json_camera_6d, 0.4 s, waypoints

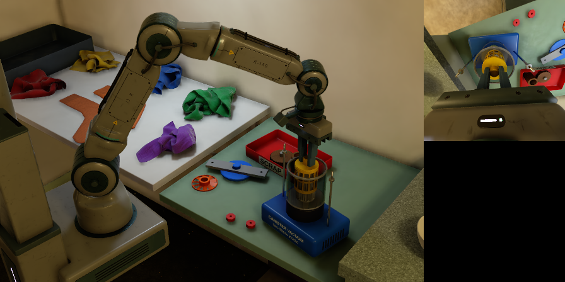R 239 45 1358, 6 85 53, -60 -39 69, 19. Base. Camera 1792, -5 -84 -54
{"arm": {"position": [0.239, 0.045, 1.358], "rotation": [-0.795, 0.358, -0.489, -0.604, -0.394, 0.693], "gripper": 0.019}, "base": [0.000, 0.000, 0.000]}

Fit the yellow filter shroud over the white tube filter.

{"arm": {"position": [0.240, 0.054, 1.363], "rotation": [-0.795, 0.359, -0.489, -0.604, -0.394, 0.693], "gripper": 0.014}, "base": [0.000, 0.000, 0.000]}
